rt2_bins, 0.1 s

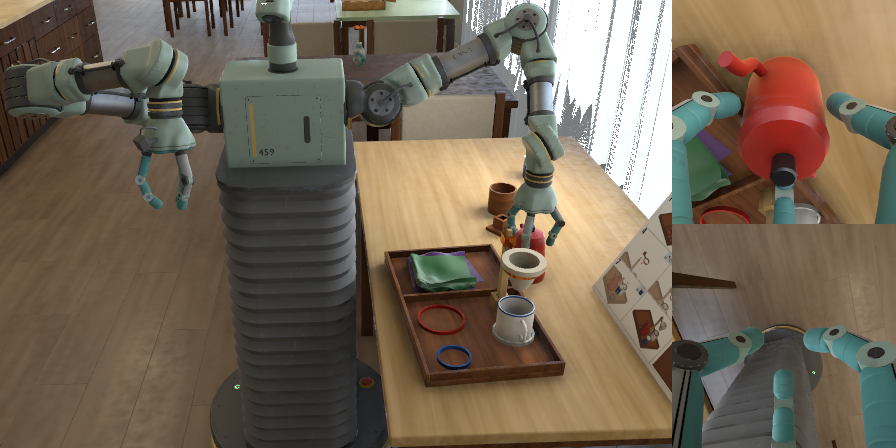R 423 -190 340, 25 0 -97, -70 -70 -18, 38, tips 0 -27 147, 23 13 146, -23 13 147. L 182 559 90, 0 0 -100, -5 100 0, 77, tips 0 46 147, 40 -24 146, -41 -23 146. Base. Camera 1552 88 883, -88 1 -47, 3 100 -2

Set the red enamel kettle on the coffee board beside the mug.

0 128 128 128 128 128 128 187 128 128 128 128 128 128 128 128 128 128 128 128 128 128 128 132 128 127 128 128 128 128 128 128 128 128 128 128
